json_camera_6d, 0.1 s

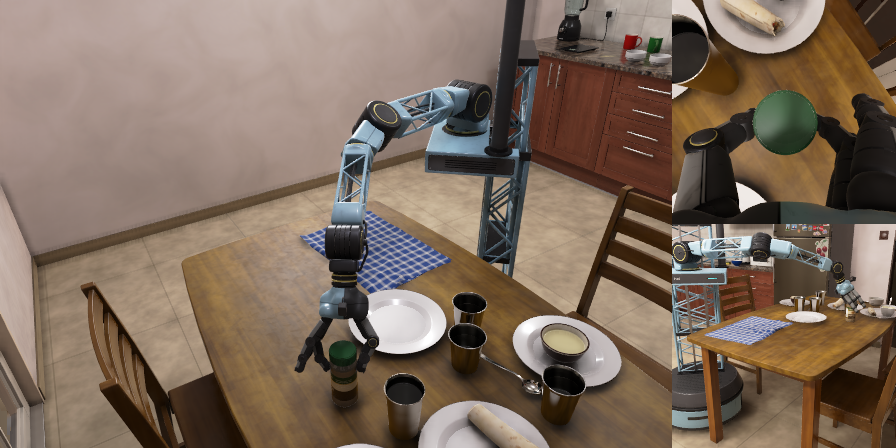R 17 319 1162, -1 100 -1, -99 -1 11, 56, tips 0 -41 176, 30 97 176, 0 39 178, -30 102 174. Camera 968, -5 -87 -50
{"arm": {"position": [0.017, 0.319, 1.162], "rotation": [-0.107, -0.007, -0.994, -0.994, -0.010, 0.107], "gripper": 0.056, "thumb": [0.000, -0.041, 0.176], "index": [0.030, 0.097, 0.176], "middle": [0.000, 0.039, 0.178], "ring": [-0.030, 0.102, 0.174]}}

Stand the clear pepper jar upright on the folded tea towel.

{"arm": {"position": [0.017, 0.313, 1.159], "rotation": [-0.107, -0.007, -0.994, -0.994, -0.010, 0.107], "gripper": 0.041, "thumb": [0.000, -0.020, 0.171], "index": [0.030, 0.096, 0.176], "middle": [0.000, 0.009, 0.169], "ring": [-0.030, 0.108, 0.170]}}
